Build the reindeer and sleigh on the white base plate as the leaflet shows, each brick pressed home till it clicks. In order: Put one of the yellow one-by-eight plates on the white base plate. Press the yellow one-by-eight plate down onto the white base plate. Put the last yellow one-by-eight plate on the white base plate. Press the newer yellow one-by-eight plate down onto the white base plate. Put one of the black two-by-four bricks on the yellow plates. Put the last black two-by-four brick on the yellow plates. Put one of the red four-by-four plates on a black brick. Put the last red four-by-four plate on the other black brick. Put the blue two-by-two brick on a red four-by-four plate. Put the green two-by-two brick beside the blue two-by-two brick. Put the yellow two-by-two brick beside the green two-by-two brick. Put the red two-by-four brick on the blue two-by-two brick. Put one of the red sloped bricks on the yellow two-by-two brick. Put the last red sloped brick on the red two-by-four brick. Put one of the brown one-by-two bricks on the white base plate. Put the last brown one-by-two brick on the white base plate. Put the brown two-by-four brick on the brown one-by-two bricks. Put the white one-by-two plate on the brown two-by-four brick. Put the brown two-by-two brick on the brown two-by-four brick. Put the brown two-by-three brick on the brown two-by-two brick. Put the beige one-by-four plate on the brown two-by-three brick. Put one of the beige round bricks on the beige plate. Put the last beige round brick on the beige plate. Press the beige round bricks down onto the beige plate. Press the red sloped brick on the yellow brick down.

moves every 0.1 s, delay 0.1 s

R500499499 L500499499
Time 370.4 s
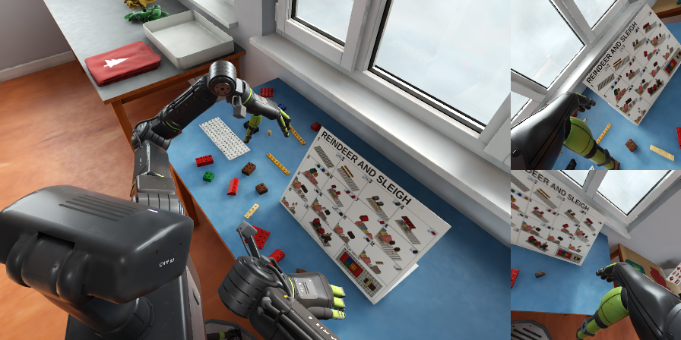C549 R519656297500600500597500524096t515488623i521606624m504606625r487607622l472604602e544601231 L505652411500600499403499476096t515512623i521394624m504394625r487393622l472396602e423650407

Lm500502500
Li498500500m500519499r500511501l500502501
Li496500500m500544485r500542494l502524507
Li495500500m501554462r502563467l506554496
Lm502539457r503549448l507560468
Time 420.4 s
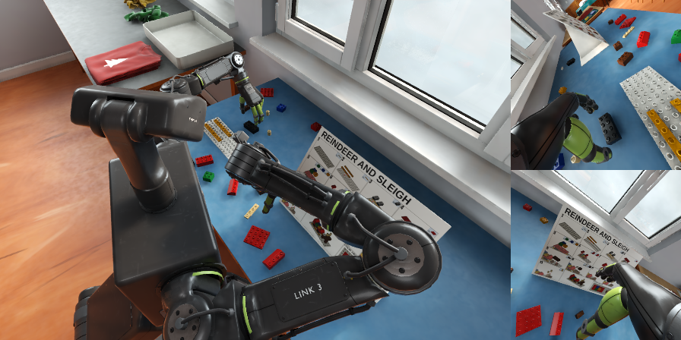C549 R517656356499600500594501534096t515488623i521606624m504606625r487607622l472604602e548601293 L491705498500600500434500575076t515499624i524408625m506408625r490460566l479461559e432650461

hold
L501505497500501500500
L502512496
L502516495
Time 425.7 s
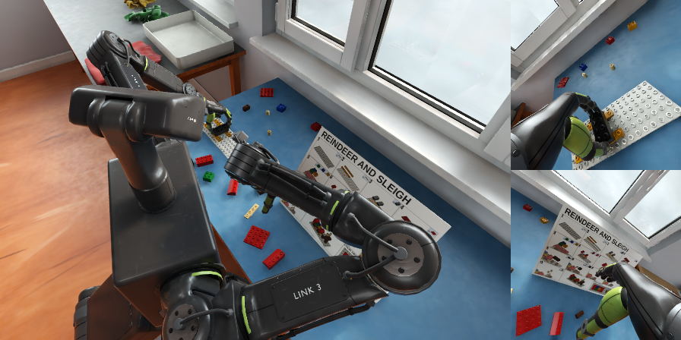C549 R516656356500600500594500534096t515488623i521606624m504606625r487607622l472604602e548601293 L459709487501600497417500444057t515489624i524416626m507416625r490458556l478458551e399604445

L501498499
hold
L501500499501499501500
L502501499
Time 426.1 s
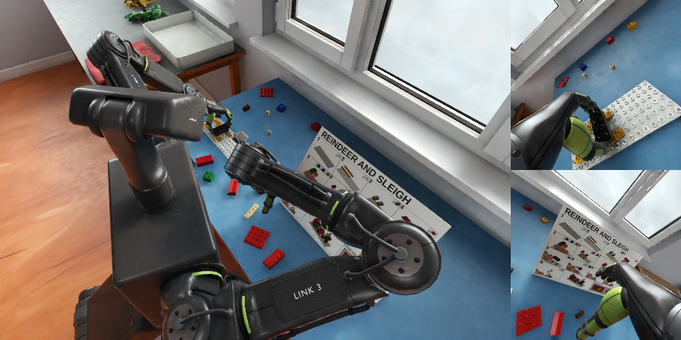C549 R516656356500600500594500534096t515488623i521606624m504606625r487607622l472604602e548601293 L459709487501600497417500444057t515489624i524416626m507416625r490458556l478458551e399604445

L502501499
L501501499t504464491i498519497r500499500
L500502499
L500503499
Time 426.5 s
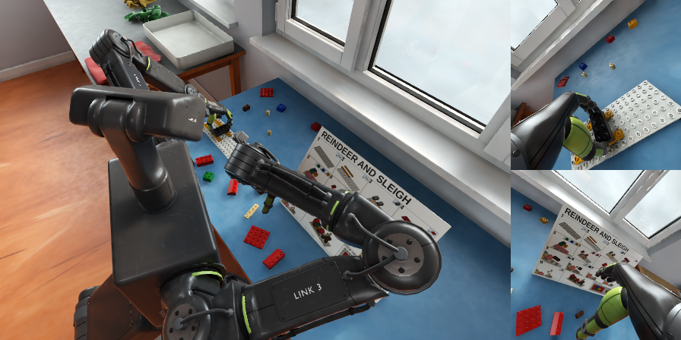C549 R516656356500600500594501534096t515488623i521606624m504606625r487607622l472604602e548601293 L460710487500600498417499444057t515489624i524417626m507416625r490458556l478458551e401603446

L500503499
L500503499
L500505499
L500508499
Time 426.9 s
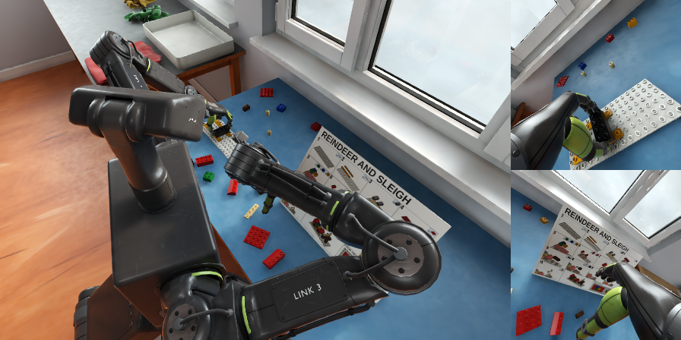C549 R516656356500600500594500534096t515488623i521606624m504606625r487607622l472604602e548601293 L460711487501600498417500444057t516489624i524417625m507417625r490457556l478458551e401605446

L500509499
L500508499
hold
Lt502464492
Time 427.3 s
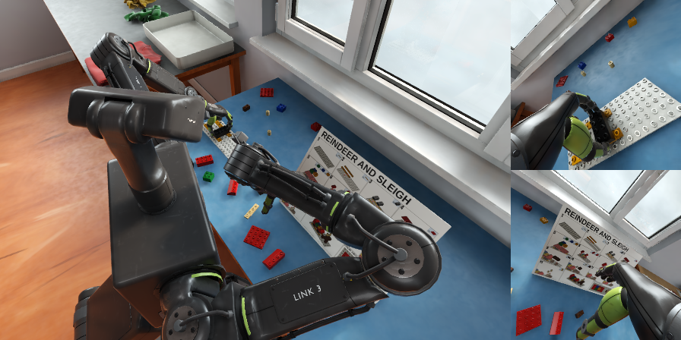C549 R516656355500600500594500534096t515488623i521606624m504606625r487607622l472604602e548601293 L460712487501600499417500444057t516489624i524417625m507417625r490457556l478458551e401606447

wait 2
L500503499
L500499499t502472496i499513499m499513498
L500499499t500490500i500505500m500505500
L500499498t500501500i500499500m500499500
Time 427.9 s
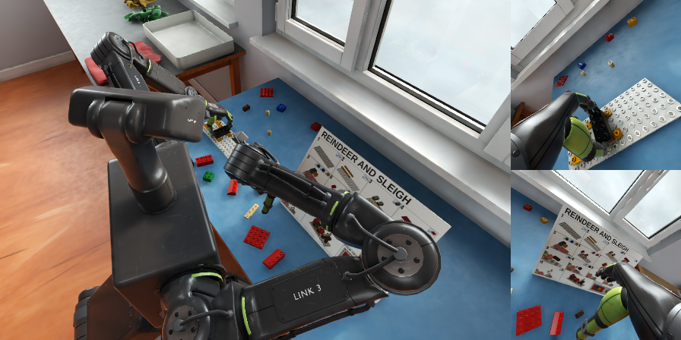C549 R516656356500600500594500534096t515488623i521606624m504606625r487607622l472604602e548601293 L460712487500600498417499444058t515490624i524417625m507417625r490457556l478458551e401605446

L500499498t500503500i500497500m500497500
Lt500504500i500495500m500495500
Lt500507500i500493500m500493500r500502504l501502504
Lt500504500i500497500m500496500r500501504l500501503
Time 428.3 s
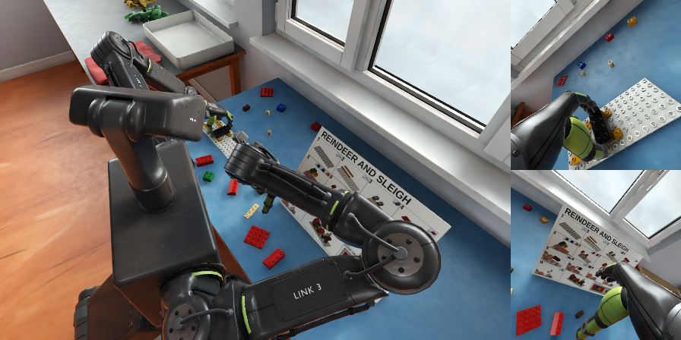C549 R516656356500600500594500534096t515488623i521606624m504606625r487607622l472604602e548601293 L460712487500600498417499444065t515493624i524413625m507414625r490457556l478458551e401605446

Lt500501500i500501500m500501500r500502507l501502506
L501497499t500498500m500502500l500501503
L500492499r500501505l500500503
L500486499r500500502l500500502
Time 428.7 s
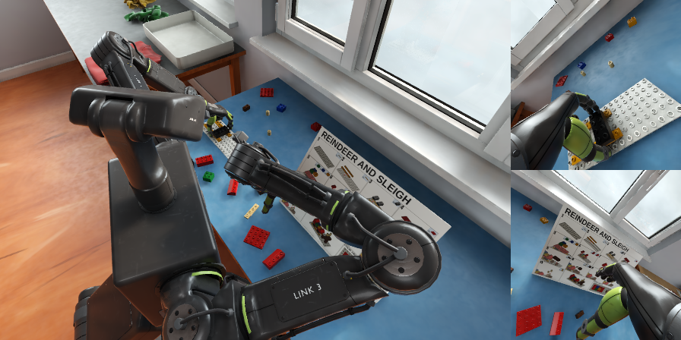C549 R516656356500600500594500534096t515488623i521606624m504606625r487607622l472604602e548601293 L460712487500600498417499444070t515496624i524411625m507411625r490460563l478461557e401605446

L500480499r500500502
L501475499t500494500i500506500m500506500l501500502
L501474499t500488500i500512500m500512500e494487489
L500477499t500497500i500502500m500501500e493491489
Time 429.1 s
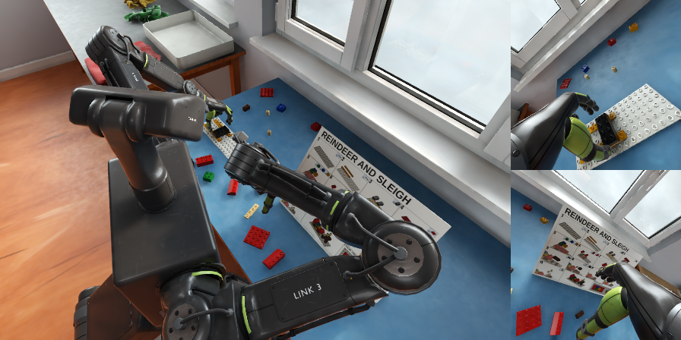C549 R516656356500600500594501534096t515488623i521606624m504606625r487607622l472604602e548601293 L460704487500600498417499444066t515494624i524413625m507413625r490460566l478461559e401599443

Lt500486499i499506500m500506499r500500498l500500499e495496494
L500500499t500497500i500504500m500504500r500499500l500501500
Lt500497500r500500501
Lt500495500i500503500m500503500r500500501
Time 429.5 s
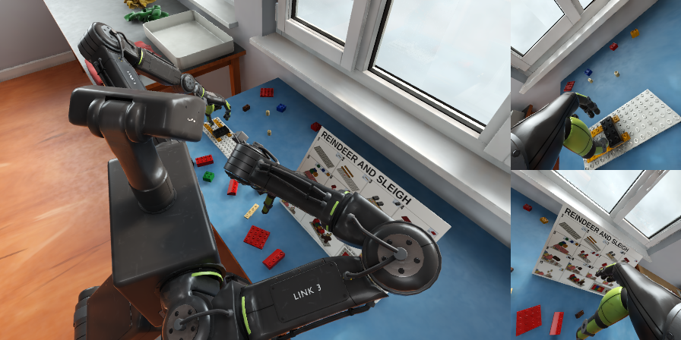C549 R516656356500600500594500534096t515488623i521606624m504606625r487607622l472604602e548601293 L459699487500600498417499444045t515482624i524422625m507421625r490460565l479461559e399597440

L501499499t501483497i499508499m499507498r500500497l501499498
Lt500501500i500499500m500501500r500500499l500499500
Li500497500m500498501r500500501l500500501
hold
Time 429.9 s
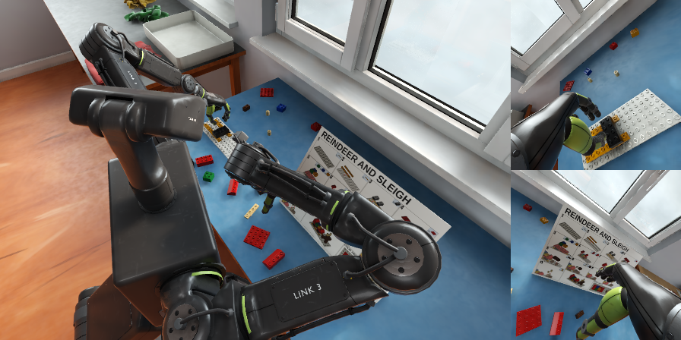C549 R516656356500600500594500534096t515488623i521606624m504606625r487607622l472604602e548601293 L460699487501600498417499444030t516473623i523428625m506427624r490460564l479461558e399597441

L501500500i500499500
hold
hold
hold
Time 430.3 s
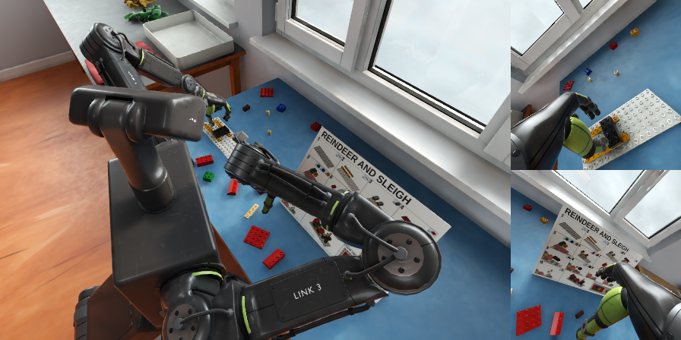C549 R516656356500600500594501534096t515488623i521606624m504606625r487607622l472604602e548601293 L460700487501600498417499444044t515482624i524424625m506424625r490460566l478461560e399597441

B501502495
B503508482
B505515465
B508521450
